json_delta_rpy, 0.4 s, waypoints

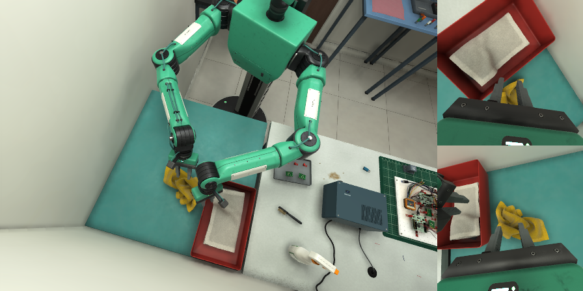R 785 91 180, 41 28 -87, 43 -90 -9, 36. L 808 237 176, 23 22 -95, 89 -45 11, 28. Base. Camera 894 259 1020, -35 -15 -93, -60 80 10

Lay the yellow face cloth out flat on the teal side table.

{"right": {"position": {"x": -4.3, "y": 0.4, "z": 3.8}, "rotation": {"roll": 0.0, "pitch": -0.2, "yaw": 0.0}}, "left": {"position": {"x": -4.5, "y": 0.4, "z": 3.8}, "rotation": {"roll": 0.0, "pitch": -0.2, "yaw": 0.0}}, "base": {"forward": -39.0, "left": 63.2, "turn_left": -9.4}}
